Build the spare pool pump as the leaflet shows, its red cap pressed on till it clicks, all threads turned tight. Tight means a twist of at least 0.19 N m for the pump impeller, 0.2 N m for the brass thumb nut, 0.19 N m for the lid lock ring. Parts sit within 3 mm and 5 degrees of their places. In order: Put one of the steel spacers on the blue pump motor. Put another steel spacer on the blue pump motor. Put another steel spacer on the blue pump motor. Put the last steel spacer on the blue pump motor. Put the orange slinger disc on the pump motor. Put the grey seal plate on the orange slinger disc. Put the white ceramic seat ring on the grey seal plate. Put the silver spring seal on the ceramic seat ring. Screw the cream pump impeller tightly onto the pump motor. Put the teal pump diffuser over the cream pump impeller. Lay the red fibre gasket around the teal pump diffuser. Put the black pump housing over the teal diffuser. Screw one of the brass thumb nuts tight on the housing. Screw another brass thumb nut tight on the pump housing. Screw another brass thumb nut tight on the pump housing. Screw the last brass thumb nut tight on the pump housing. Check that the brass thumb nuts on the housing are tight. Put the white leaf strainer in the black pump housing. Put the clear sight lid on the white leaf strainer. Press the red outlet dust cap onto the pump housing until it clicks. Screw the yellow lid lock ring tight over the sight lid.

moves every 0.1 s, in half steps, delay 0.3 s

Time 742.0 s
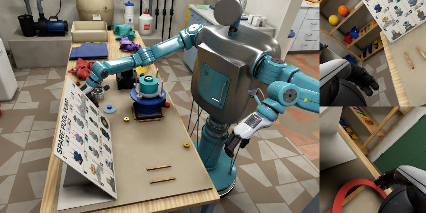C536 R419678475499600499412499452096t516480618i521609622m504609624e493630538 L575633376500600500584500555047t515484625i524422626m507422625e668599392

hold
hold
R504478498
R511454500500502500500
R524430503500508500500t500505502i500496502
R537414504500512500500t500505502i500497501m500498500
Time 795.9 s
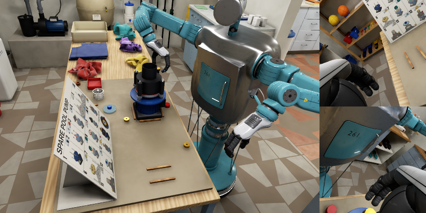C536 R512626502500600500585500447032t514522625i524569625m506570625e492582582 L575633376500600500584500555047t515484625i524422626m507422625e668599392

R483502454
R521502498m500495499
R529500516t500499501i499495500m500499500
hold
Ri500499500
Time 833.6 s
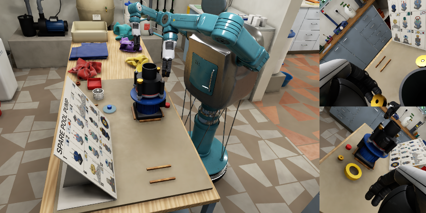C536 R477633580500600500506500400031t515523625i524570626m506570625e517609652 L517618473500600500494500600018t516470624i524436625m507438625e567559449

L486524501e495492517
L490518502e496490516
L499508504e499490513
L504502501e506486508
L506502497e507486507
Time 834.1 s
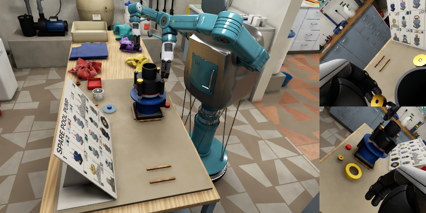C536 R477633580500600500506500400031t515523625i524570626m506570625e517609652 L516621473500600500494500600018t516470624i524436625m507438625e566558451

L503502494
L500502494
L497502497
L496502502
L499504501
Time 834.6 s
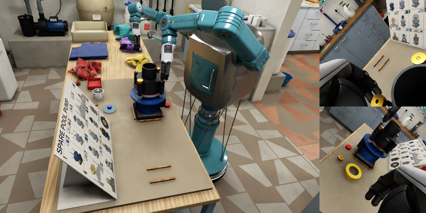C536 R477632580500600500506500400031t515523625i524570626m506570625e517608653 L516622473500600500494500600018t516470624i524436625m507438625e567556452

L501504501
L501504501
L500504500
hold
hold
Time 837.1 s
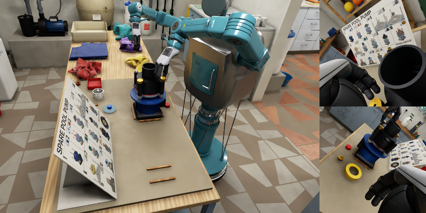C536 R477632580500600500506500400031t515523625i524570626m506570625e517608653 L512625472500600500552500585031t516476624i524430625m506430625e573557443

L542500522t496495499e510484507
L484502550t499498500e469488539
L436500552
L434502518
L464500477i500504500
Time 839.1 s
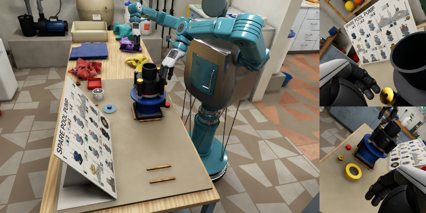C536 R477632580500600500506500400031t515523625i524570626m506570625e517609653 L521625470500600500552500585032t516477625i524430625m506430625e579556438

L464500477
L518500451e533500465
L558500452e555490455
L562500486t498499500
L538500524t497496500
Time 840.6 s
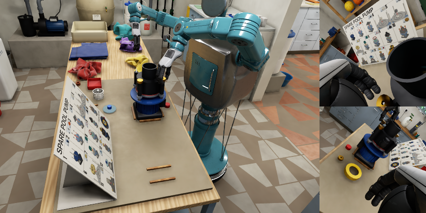C536 R477632580500600500506500400031t515523625i524570626m506570625e517608653 L518625469500600500552500585033t516478625i524431625m506430625e578556439

L436502520
L464500477
L516498450e535498465
L558500452e555488458
L563500488
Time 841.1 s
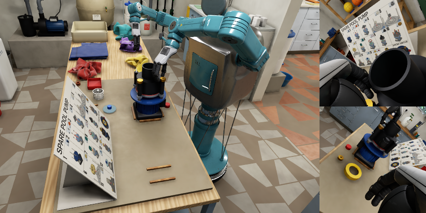C536 R476633580500600500506500400031t515523625i524570626m506570625e517608652 L511625475501600499552500585032t515476624i524430625m506429625e572557445

L539500525t497495499
L482500549
L435500549t500499500
L434502518
L465500479
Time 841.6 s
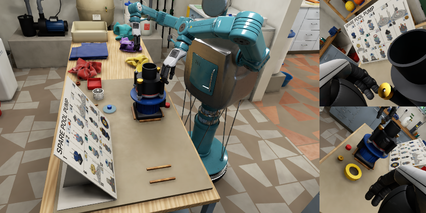C536 R477632580500600500506500400031t515523625i524570626m506570625e517608653 L521625472500600499552501585032t515476624i524429626m506430625e579555439

L518500451
L558500452e555490455
L562500486e541484476
L541500524e509486505
L484502550e466496537
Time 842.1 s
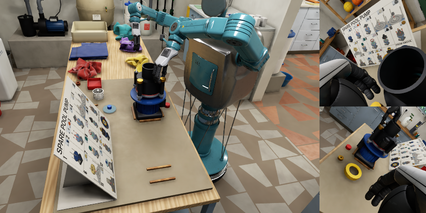C536 R477633580500600500506500400031t515523625i524570626m506570625e517608653 L514625470500600500552500585035t519480625i524430625m506430625e574558442

L435502549e443506553
L433502520
L464500480
L518498451
L559500451
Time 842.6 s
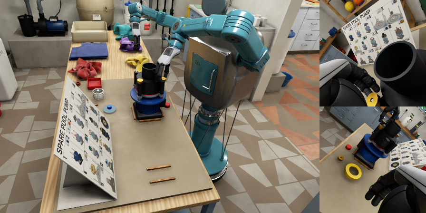C536 R476633580500600500506500400031t515523625i524570626m506570625e517609652 L512626476501600499552500585032t515476625i524430625m506428626e572556446

L562500486
L538500524t497496499
L484500550e466490540
L437500551e444500555
L434502518
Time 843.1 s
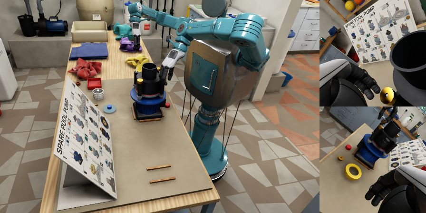C536 R477632580500600500506500400031t515523625i524570626m506570625e517609652 L521625470500600500552500585031t515477625i524430625m506430625e579556438

L462502479
L516500450
L559500451
L563500488t498499500
L539500525t497495499e509484508
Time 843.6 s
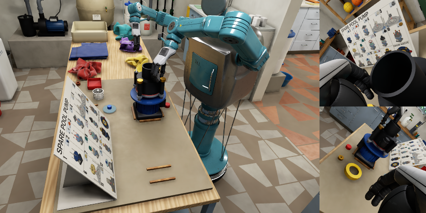C536 R476633580500600500506500400031t515523625i524570626m506570625e517608653 L511626473501600499552500585031t515476624i524430625m506430625e572557444

L484500550t500499500e468490541
L440500551e445504550
L457502517e474506519
L498500479
L514498470m500505499
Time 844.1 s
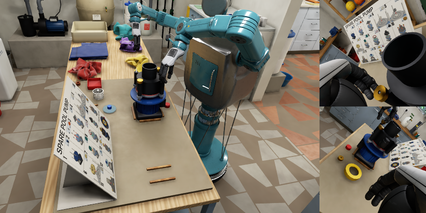C536 R477632579500600500506500400031t515523625i524570626m506570625e517608652 L516626475500600499551501586035t515476624i524427626m506426626e573556445

L508500486
Lm500501500
Lm500499500
L497500500
L476500500
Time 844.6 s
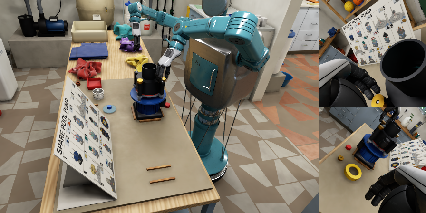C536 R477632580500600500506500400031t515523625i524570626m506570625e517608653 L516626472500600500552500585031t515476624i524430625m506431625e576556442

L463500499
L502500480
L551500465
L563500488
L542500522t495494499
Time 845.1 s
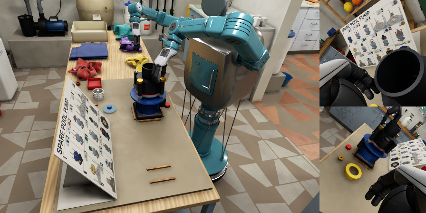C536 R476633580500600500506500400031t515523625i524570626m506570625e517608653 L512626471500600500552500585033t518478625i524430625m506430625e575557442

L484500550t499498500e469490539
L437500551e444502555
L434502518e462510530
L465502476m500505499
L518500448
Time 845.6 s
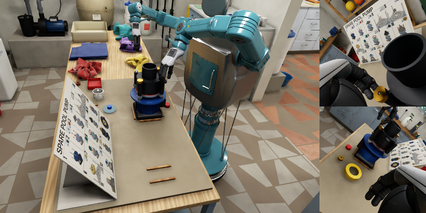C536 R477632580500600500506500400031t515523625i524570626m506570625e517609652 L517625475500600499552501586034t515476624i524425626m506429625e577555442

L558500452m500501500
L563500488
L541500524t495494499
L484500550t499498499e468492538
L437500551e444502555
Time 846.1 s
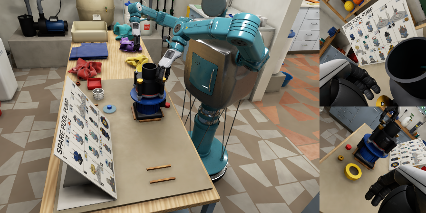C536 R477632580500600500506500400031t515523625i524570626m506570625e517609653 L520626469500600500552500585032t516478625i524430625m506430625e579556438

L434502518e462510530
L464500477t500501500
L516498450
L558500452
L563500488
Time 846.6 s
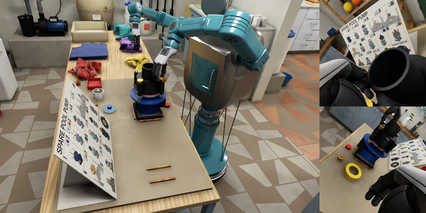C536 R476633580500600500506500400031t515523625i524570626m506570625e517609652 L511626475501600499552500585031t515476624i524430625m506429625e572556446

L539500522t496495500
L482500549t499498500e468492538
L440500553499498499500t500499500e441502558
L449502537500484500500e450504552
L478502515501468501500e468502538
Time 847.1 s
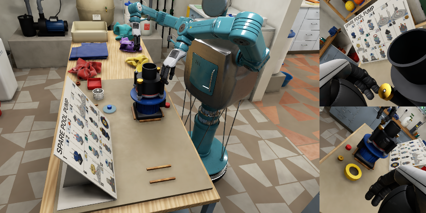C536 R477632580500600500506500400031t515523625i524570626m506570625e517609652 L519626473500600499552501586033t514476624i524426626m506430625e577555442

L501502493499446501500m501507499e473502535
L511500483499428501500m500508498
L513500482497420500500m499508498
L514502485496424499500m498509497
L509502487497440500500m499507498
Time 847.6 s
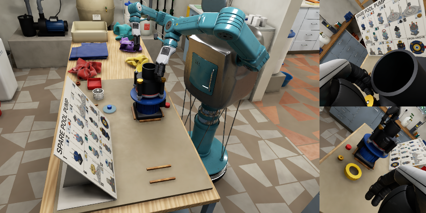C536 R477632580500600500506500400031t515523625i524570626m506570625e517608653 L513626476500600498524502597033t515476624i524430625m508425627e568556451

L505500491497456500500e487506518
L503500494499476499500m500501500e493500513
Lm500497501
Lm500496501
hold
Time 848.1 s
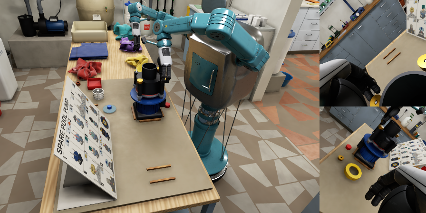C536 R477633580500600500506500400031t515523625i524570626m506570625e517608653 L515626472501600496469504595028t515476624i524430625m506434624e562558458

Lt500497500i500503500m500502500
Lt500495500i500505500m500504500
Li500505500
Lt500501500i500505500m500504500
Lt500501500i500505500m500504500
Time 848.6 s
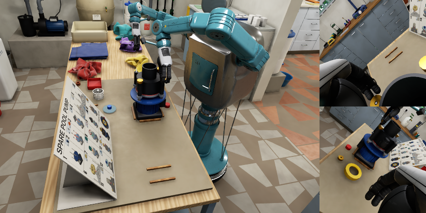C536 R477633580500600500506500400031t515523625i524570626m506570625e517608653 L515626472502600496468504595026t515474624i524433625m506433625e562558458

Li500505500m500504500
Li500501500m500504500
Lt501497499i499502499m501500500
Lt502484496i498507498m500505498
Lt503473491i498513495m499510495
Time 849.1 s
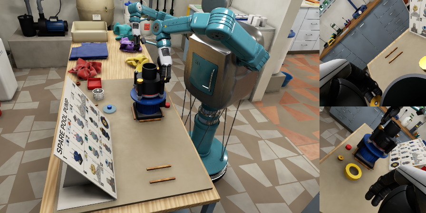C536 R477632580500600500506500400031t515523625i524570626m506570625e517608653 L516626472502600496468504595021t515474624i524438625m507438625e562558458

Lt503470489i498515494m499513493
Lt503471489i497516494m499513494
Lt504474491i497514495m500511495
Lt504477493i497513496m500510496
hold
L500500500500502500500t504476492
L500500500500516500500
L500500500500530500500
L500500500500536500500
L499500499500538500500t502474491i498515494m499510495
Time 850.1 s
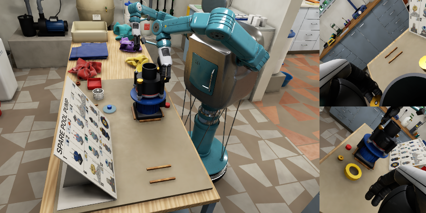C536 R477632580500600500506500400031t515523625i524570626m506570625e517608653 L516626472502600496470504595018t514472624i524439626m507439625e563558457

L497500500500538500500t501471489i498517493m499511495
L497500500500538500500t500468487i497519492m499512494
L500500500500538500500t499467486
L499498499500538500500
L499498499500538500500
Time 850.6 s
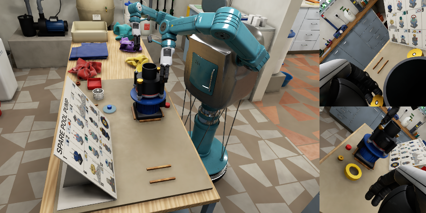C536 R477632580500600500506500400031t515523625i524570626m506570625e517608653 L516626472500600496500504600016t518471624i525439626m506441624e566556453

L499498499500538500500t495469487e523494478
L497498500500538500500
L497498500500534500500t492469487i496519492
L497498500500522500500
L497498500500510500500t491469487
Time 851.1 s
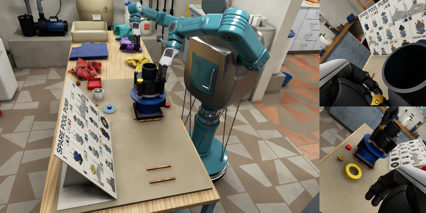C536 R477632580500600500506500400031t515523625i524570626m506570625e517609653 L516626472499600496537504593014t522470624i524439625m504443624e573555446

hold
Lt489470487
L500500500500500500500
hold
Lt488470486
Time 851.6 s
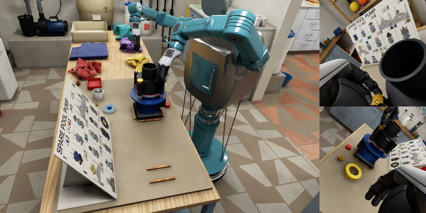C536 R477632580500600500506500400031t515523625i524570626m506570625e517608653 L516626472498600496549504587014t522469624i524438626m504443624e574555444

hold
Lt489474490i497517494m501509496
L497500500500498500500t496488497i499507498m501504499
L497498500500492500500t502500500i500499500m500500499
L497500500500488500500t502500500i500499500m500499500
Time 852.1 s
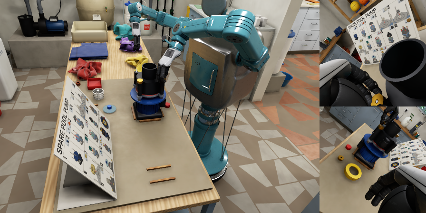C536 R477632580500600500506500400031t515523625i524570626m506570625e517608653 L516626472498600496548504588015t520470624i524438626m504443624e574555444

L497500500500488500500t501501500i500498500m500498500
L497500500500490500500t500501500i500498500m500498500
L497500500500490500500t500503500i500495500m500495500
L499500501500492500500t497505499i499494499m501491500
L499500501500494500500t496504500m501489501
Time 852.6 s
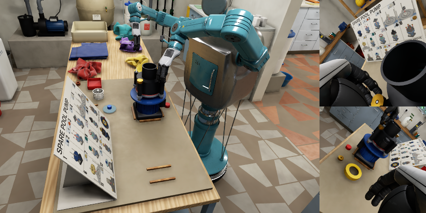C536 R477632580500600500506500400031t515523625i524570626m506570625e517608652 L516626472499600496541504591019t521473624i524436626m504441624e573555445

L500500500t496501500i500498500m502494501
L501500499500498500500
Lt498499500m501501500
L500500500
R501500499m500501500
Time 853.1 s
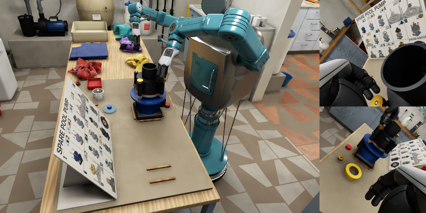C536 R477632580500600500506500400031t515523625i524570626m506570625e517608652 L515626472499600496535504593033t517477624i524430625m506429625e572555447

R511508485500494500500t500498500i500502500m500503500 L505484494500502500500
R523520467500488500500 L512464484500504500500
R537534445500480500500 L535466456501510499500
R549544426500474500500 L558484425501520499500e590496426
R557548414500470500500 L571498408503524500500e615510410
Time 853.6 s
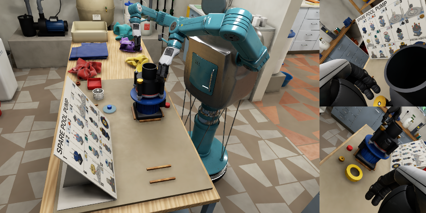C536 R479635576500600500510500401034t515522625i524571626m506572625e516608652 L517622471499600496536504593032t515476624i524430626m506430625e574554445

R562550413500468500500 L575500404503526500500e630528413
R562554413499468499500 L575502404501526499500
R560554411499468499500 L575502404500524497500
R560552411497466500500 L575508404500524497500
R562552413499466501500e420464398 L575514404501522499500
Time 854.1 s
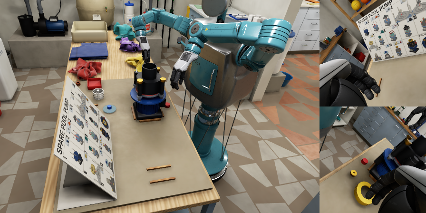C536 R494648555500600501537501407035t515522625i524572626m506572625e503600643 L535620448498600498556502583032t515476624i524430626m506430625e605559423

R560552414500468500500e425472384 L574522405501524499500
R555548417499472499500e437484377 L574530408501526499500
R545540433497476500500 L571534411499526499500
R532528451497482500500 L567536415499524499500
R517514472 L555532431500520497500
